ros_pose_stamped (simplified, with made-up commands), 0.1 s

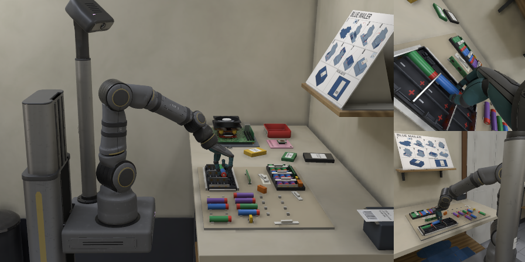R 423 133 39, 0 -7 -100, 100 -1 0, 5, tips 14 27 105, 14 52 105, 6 37 53. Base. Camera 264 -1561 668, 3 96 -27, 100 -3 1
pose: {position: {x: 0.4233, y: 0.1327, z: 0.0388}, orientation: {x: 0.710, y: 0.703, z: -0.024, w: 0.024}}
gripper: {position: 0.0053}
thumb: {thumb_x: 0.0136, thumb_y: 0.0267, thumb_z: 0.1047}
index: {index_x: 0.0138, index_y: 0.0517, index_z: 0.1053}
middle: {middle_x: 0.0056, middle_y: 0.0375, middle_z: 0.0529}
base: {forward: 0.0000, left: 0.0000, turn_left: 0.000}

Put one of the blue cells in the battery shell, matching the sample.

pose: {position: {x: 0.4229, y: 0.1317, z: 0.0345}, orientation: {x: 0.711, y: 0.703, z: -0.014, w: 0.012}}
gripper: {position: 0.0000}
thumb: {thumb_x: 0.0159, thumb_y: 0.0452, thumb_z: 0.0985}
index: {index_x: 0.0159, index_y: 0.0349, index_z: 0.0983}
